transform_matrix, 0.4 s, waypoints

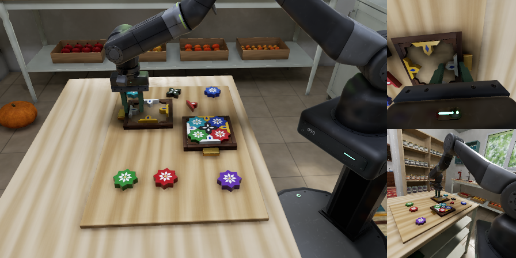R 587 -455 43, -1 1 -100, 89 -45 -1, 38. Base. Camera 839 334 566, -42 -68 -60, -86 51 1
matrix: 0.453 0.891 -0.006 0.587 0.891 -0.453 0.010 -0.455 0.006 -0.010 -1.000 0.043; gripper: 0.038
base: 0.000 0.000 0.000

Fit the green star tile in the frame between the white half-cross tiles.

matrix: 0.462 0.887 -0.004 0.587 0.887 -0.462 0.008 -0.455 0.005 -0.007 -1.000 0.055
base: -0.001 -0.001 0.001
